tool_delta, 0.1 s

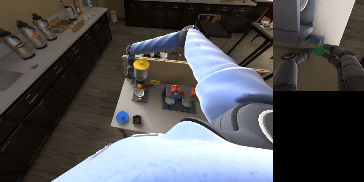R -47 812 741, 0 100 9, -100 0 7, 25, tips 0 -23 176, 15 25 178, -15 23 177. Base. Head -15 56. Camera 929, 0 83 55, 100 0 0

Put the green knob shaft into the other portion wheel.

R499500491500500500486t500520492i500483494m500485495
